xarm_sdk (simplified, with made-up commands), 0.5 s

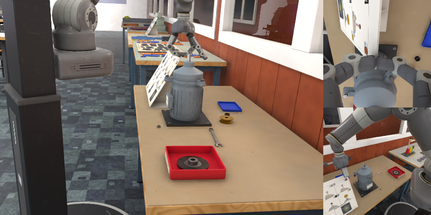R 647 162 264, 1 0 -100, 88 -48 0, 0, tips 0 -13 158, 30 110 168, 0 7 159, -30 111 168. Base. Camera -317 -1035 488, 55 77 -31, 82 -57 4
arm.set_servo_cartesian([646.7, 162.1, 263.9, 179.8, -0.3, 61.4])
arm.set_gripper_position(0)
arm.move_thumb(0.0, -13.4, 157.7)
arm.move_index(30.3, 109.9, 168.3)
arm.move_middle(0.0, 7.4, 159.4)
arm.move_ring(-30.3, 111.3, 168.0)
base.move(0.0, 0.0, 0.0)

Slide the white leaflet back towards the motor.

arm.set_servo_cartesian([638.1, 145.2, 263.0, 179.9, -0.3, 61.3])
arm.move_thumb(0.0, -9.5, 155.7)
arm.move_index(30.3, 102.8, 172.9)
arm.move_middle(0.0, 0.7, 156.7)
arm.move_ring(-30.3, 112.1, 167.1)
